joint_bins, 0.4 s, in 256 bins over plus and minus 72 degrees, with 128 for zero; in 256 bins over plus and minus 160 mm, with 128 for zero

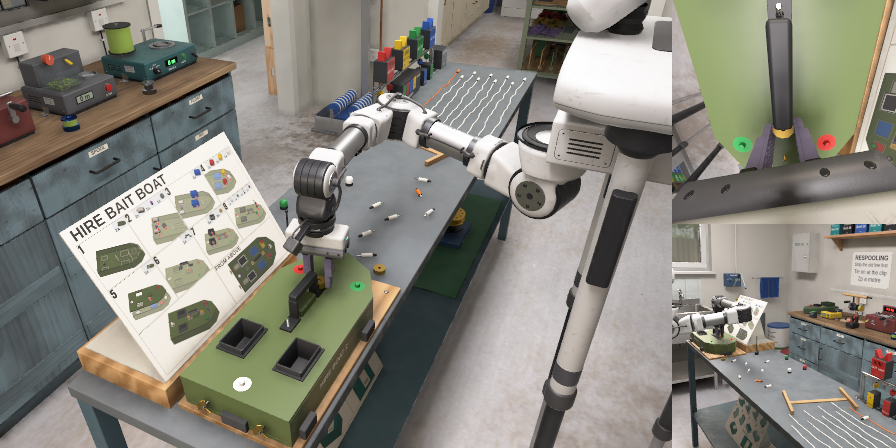R joints 19 98 -84 113 -80 93 -7, 591 278 101, 0 0 -100, 98 20 0, 26. Torso joints 630. Base. Camera 164 1028 790, 39 -74 -55, -89 -45 -2

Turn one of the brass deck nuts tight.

129 134 125 128 132 122 204 57 128 128 128 128
